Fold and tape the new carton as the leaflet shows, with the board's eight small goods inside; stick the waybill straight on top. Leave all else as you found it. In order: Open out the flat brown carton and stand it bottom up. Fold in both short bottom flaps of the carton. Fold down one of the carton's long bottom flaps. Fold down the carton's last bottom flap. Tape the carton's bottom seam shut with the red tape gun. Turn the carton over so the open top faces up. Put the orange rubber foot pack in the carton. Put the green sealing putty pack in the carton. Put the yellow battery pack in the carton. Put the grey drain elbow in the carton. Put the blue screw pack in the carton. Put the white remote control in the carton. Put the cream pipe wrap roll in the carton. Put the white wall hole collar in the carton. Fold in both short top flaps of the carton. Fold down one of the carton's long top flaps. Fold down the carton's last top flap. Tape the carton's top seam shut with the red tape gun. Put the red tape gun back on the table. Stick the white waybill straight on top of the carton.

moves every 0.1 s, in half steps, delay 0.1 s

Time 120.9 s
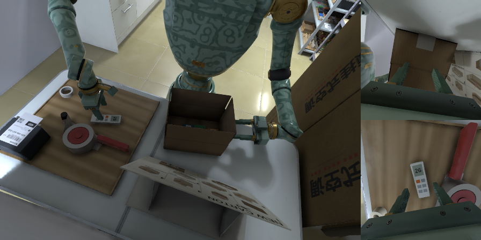C554 R438662368508600500503500400062e409579430 L570658354403521511489500401060e628635420

R503526502
R502540504
R502546504500502500497
R502546501
R500538500498500499497
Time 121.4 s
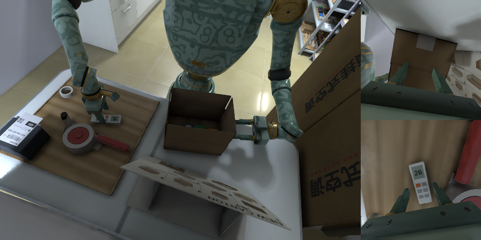C554 R438672368509600501502500400059e411584429 L570658354403521511489500401060e628635420

R500526500
R499518502500500500497
R500510500
R502506501500500500497
hold
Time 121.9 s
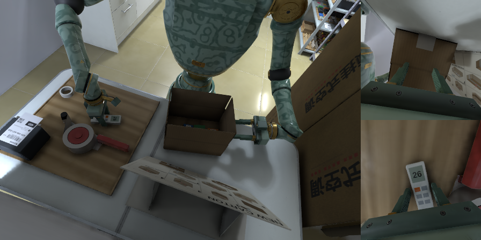C554 R438677368509600501502500400050e412586428 L570658354403521511489500401060e628635420

R500498500499500502497
R500498500
R500498500500500500497
hold
R500500500500500500497
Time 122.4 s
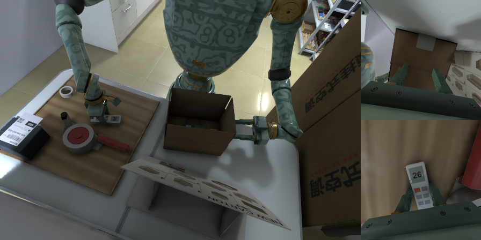C554 R438677368509600500502500400044e412586428 L570658354403521511489500401060e628635420

hold
R502500501500500500497
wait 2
R499500502
hold
R500498500
R500490500
R500476500
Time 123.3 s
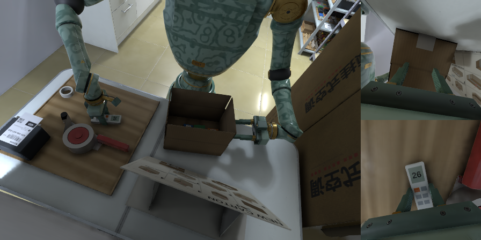C554 R438677368509600500502500400040e412586428 L570658354403521511489500401060e628635420

R502452501
R504432501500496500500
R518424498500486500500
R537422495500476500500
R559426494501460498500
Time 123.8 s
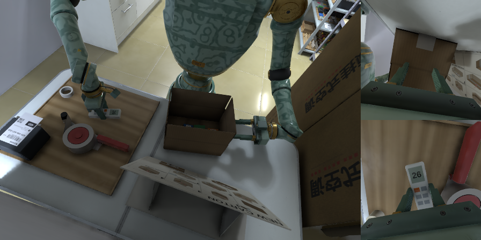C554 R441662368508600500509500400040e409578429 L570658354403521511489500401060e628635420

R578432491501446498500
R588436491502440501500
R591436488502438501500
R591436488500436500500
R590436490501436498500
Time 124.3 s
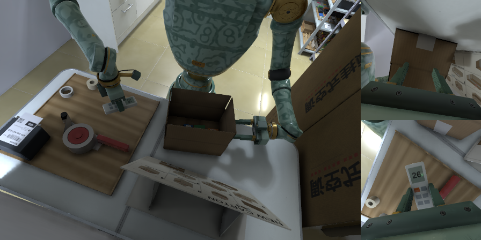C554 R462644366507600505556500417040e415570416 L570658354403521511489500401060e628635420

R590436490501438498500
R591436488500440500500
R595444486500444500500
R600452487500450500500
R612466483500458500500
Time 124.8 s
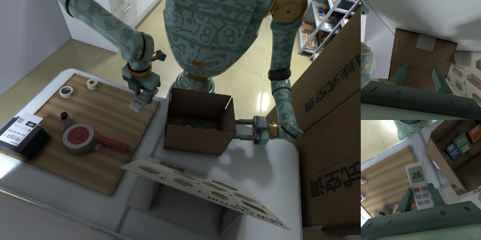C554 R486629363503600508591500459040e429560400 L570658354403521511489500401060e628635420

R626478480500464500500
R637488478500472500500
R640496477500478500500
R631510479499482497500
R618528482499486497500
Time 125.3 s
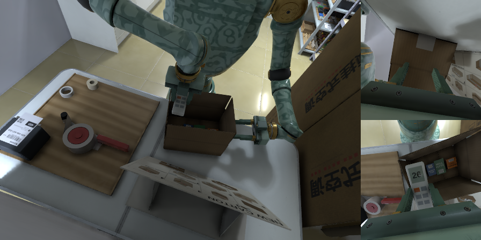C554 R520625358500600509599501486040e458558383 L570658354403521511489500401060e628635420

R586558485498490499500
R554588490e559564491
R528610494e536580500
R517620497
R511618498
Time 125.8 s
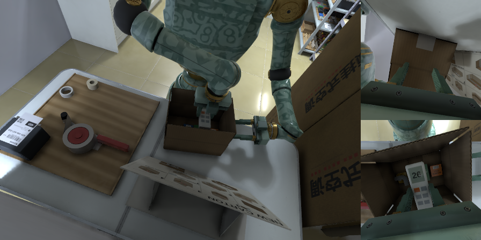C554 R538645355500600509600500492040e475574381 L570658354403521511489500401060e628635420

R508608498498500499500
R504590498
R501574498
R498552499
R499532502
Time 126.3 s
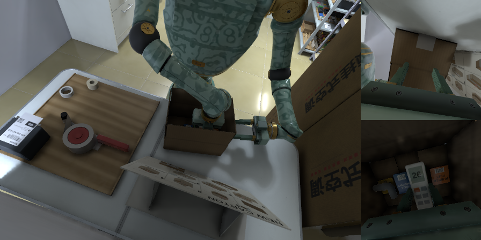C554 R540669355501600509600500493040e481587384 L570658354403521511489500401060e628635420

R499516502
hold
hold
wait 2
R500498500500500500513
hold
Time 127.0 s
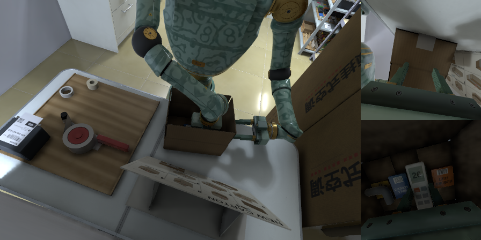C554 R540672355501600509600500492040e482589384 L570658354403521511489500401060e628635420

hold
hold
R499498502
R499490502
R497476501
R497450501
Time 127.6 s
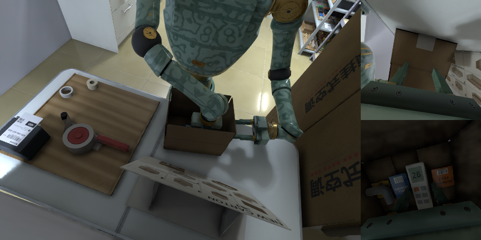C554 R540670355501600509600500492053e481587384 L570658354403521511489500401060e628635420

R496426502
R492396502e468440486
R484372502e460426488
R479362503502502501500
R472368506503504499500
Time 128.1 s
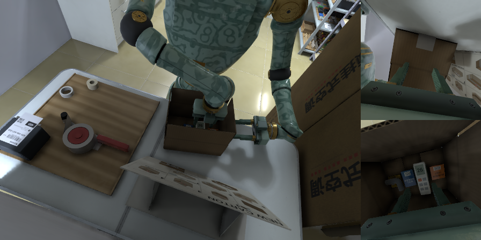C554 R538645355501600508600500492053e472570381 L570658354403521511489500401060e628635420

R445398511505514496500
R412436517506526494500
R383470521508536491500
R368492526509542489500e364516557
R365504531510546488500
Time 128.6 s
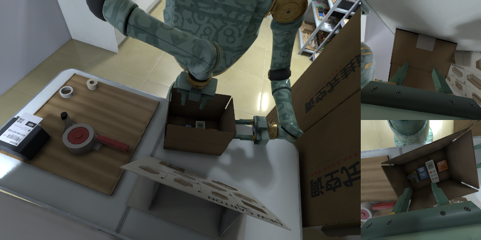C554 R517626358508599511596495472053e445563389 L570658354403521511489500401060e628635420

R366510536512546489503
R371520547511546491500
R379532559511544491500
R384540570511544491500
R388544575509544489505
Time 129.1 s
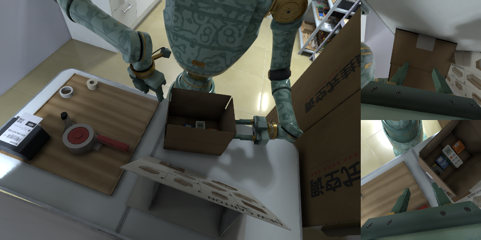C554 R483631370523596514576491436056e416569415 L570658354403521511489500401060e628635420

R390544576509542489500
R390544576509542489503
R391544574508542491500
R391544574510542492500
R391544574511542491500
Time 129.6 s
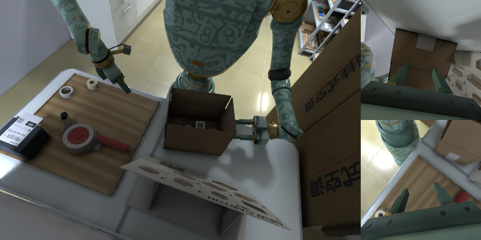C554 R454643389537593509545491411064e403572450 L570658354403521511489500401060e628635420

R389544573509542489505
R389544573508542491500
R392544570508542491500
R403540563507538493500
R416534555507532493503
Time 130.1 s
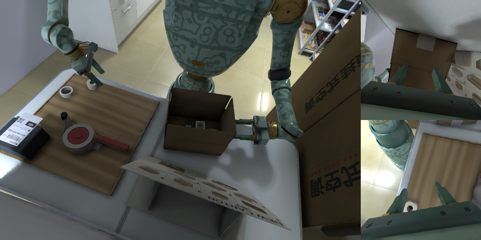C554 R425655408547588501507497400069e404569471 L570658354403521511489500401060e628635420

R440524540505522496500
R463514523504514498500
R483506511
hold
hold
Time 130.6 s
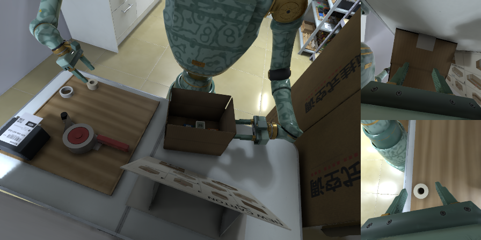C554 R413660415550586496492500400072e404569473 L570658354403521511489500401060e628635420

hold
R499510504
R499526509
R498540511
R498548511500500500497
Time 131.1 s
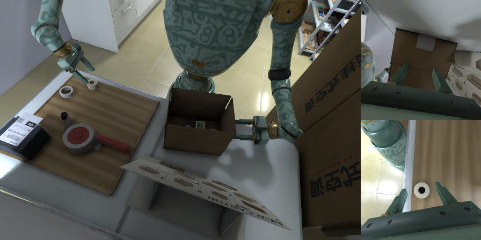C554 R413664416550587496493500400072e404570471 L570658354403521511489500401060e628635420

R497546508500500500496
R499540504499500502497
R500528500
R500518500500500500497
R500510500
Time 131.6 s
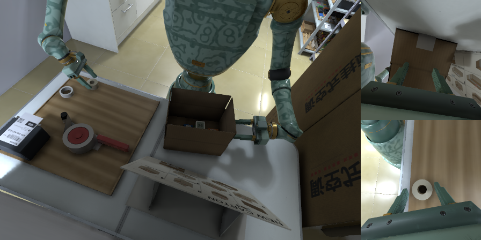C554 R413674417550587496493500400063e404574467 L570658354403521511489500401060e628635420

R502504501500500500497
hold
R499500502500500500497
R500500500
R500500500500500500497
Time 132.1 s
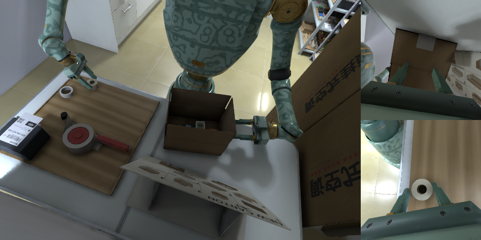C554 R413675417550586496493500400057e404575467 L570658354403521511489500401060e628635420

hold
R500498500500500500497
hold
R500498500500500500497
hold
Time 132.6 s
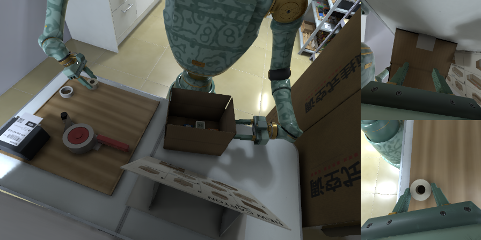C554 R413674417550586496493500400050e404575467 L570658354403521511489500401060e628635420

hold
hold
R502488501
R502472501
R503448499
R508430496
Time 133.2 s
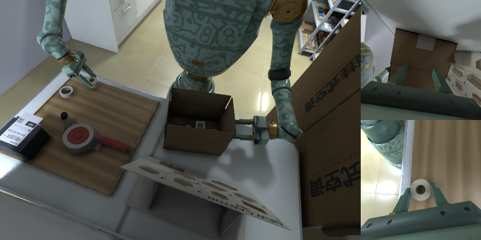C554 R413669417550587496493500400050e404572470 L570658354403521511489500401060e628635420

R527424482
R553426463
R582436441
R602444426
R612450418
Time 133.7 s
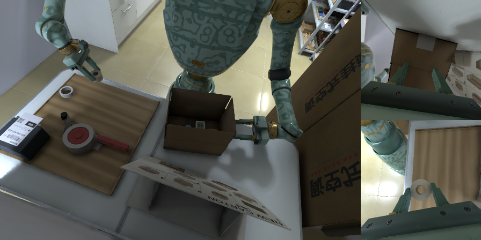C554 R429651406550587496493500400050e404568472 L570658354403521511489500401060e628635420

R614450417e493514438
R614448417e495510420
R614448417
R614450417
R614450417
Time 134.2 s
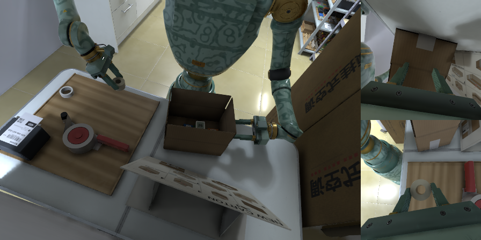C554 R459638384550587496493500400050e403572450 L570658354403521511489500401060e628635420

R612448418
R613448419
R618456427
R625464438
R632478456500502500500
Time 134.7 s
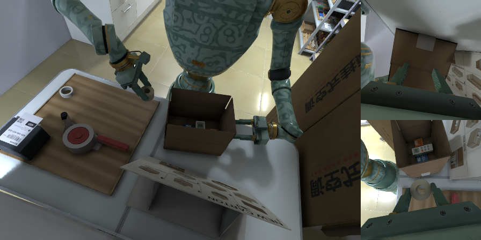C554 R490626365550587497493500400050e413574420 L570658354403521511489500401060e628635420

R640488470e572502399
R644496478
R645498483498500499500
R645506488
R639514489
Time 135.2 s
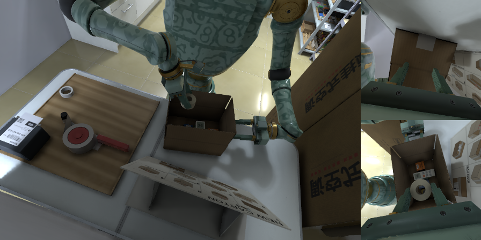C554 R528625359549587497492500400050e436575395 L570658354403521511489500401060e628635420

R614540491
R585570491
R558602495
R541618496
R531618497
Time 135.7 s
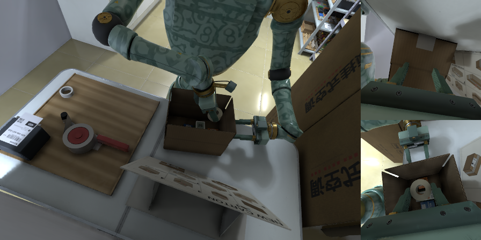C554 R550644358550587497492500400050e456587388 L570658354403521511489500401060e628635420

R526608498
R520592499
R513576499
R504556501
R500534500
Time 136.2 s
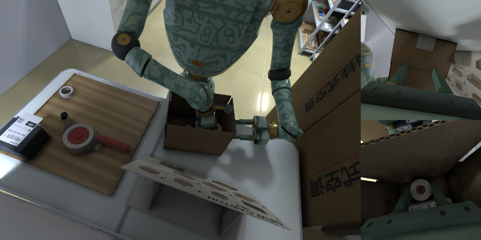C554 R556666357550586497492501400050e465600391 L570658354403521511489500401060e628635420

R498516499
hold
R499500502499500502500
hold
hold
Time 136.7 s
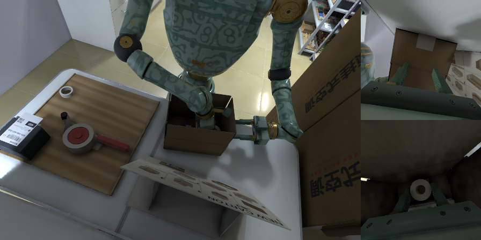C554 R555668357550587496492500400050e465600391 L570658354403521511489500401060e628635420

hold
hold
R500500500500500500513
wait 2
R499498502
R499492502
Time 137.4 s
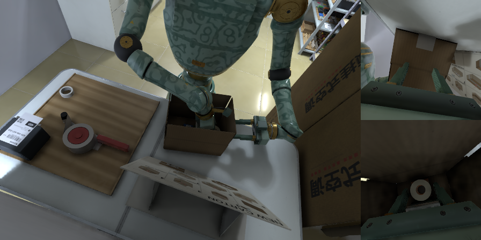C554 R555668357550587496492500400063e465600391 L570658354403521511489500401060e628635420

R499482502
R494462501
R490438501
R483408501
R473380504
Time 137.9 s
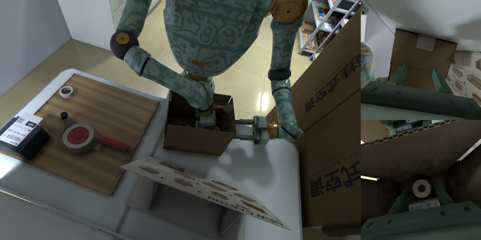C554 R554658357550587496492500400063e461593389 L570658354403521511489500401060e628635420

R461370505
R451372506
R430398509502500504500
R400438510503500507500
R374472513503500509500
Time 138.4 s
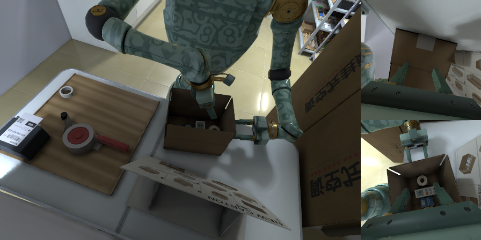C554 R540629358548588496492499400063e444576391 L571658354403521511489500401060e628635420

R360490513502500511500
R354498514503498514500
R352502517503498514500
R353508523503500514500
R358520531503500514500
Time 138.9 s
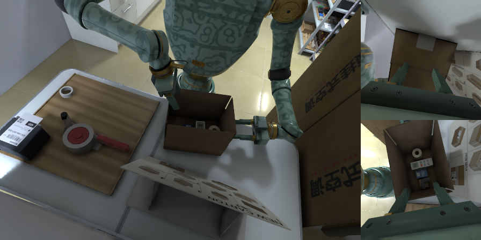C554 R503627362539592497492500400063e421569408 L570658354403521511489500401060e628635420

R360530537502500516503
R363540544502500516500
R364544549503500514505
R367546553503500514500
R365546552503500514503
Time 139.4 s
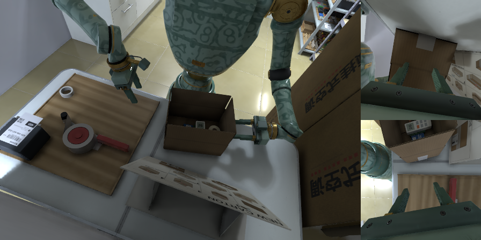C554 R467636372527596498492500400068e407568432 L570658354403521511489500401060e628635420

R365548552503500514500
R365548552502500516500
R366546551500500514500
R366546551500500514504
R365546552503500514500
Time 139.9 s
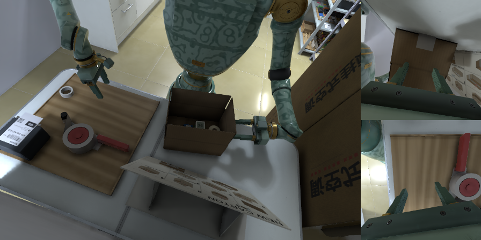C554 R432648384516599498492499400074e403568453 L570658354403521511489500401060e628635420

R365544552503500514500
R366544551502500516500
R375540547502500516503
R390536543501500513500
R416528533501500510500
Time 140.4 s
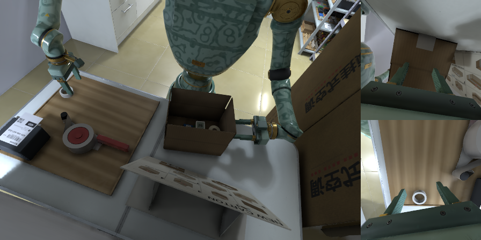C554 R398659397504600500492500400077e403570461 L570658354403521511489500401060e628635420

R442518522500500507500
R469508511
hold
R499500502
hold
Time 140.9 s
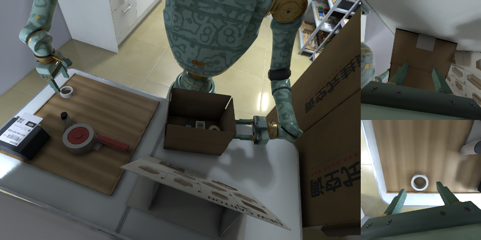C554 R388662401501600500492500400077e403570462 L570658354403521511489500401060e628635420

hold
R498512503
R496526507
R494540508e499506483
R497548508500500500497
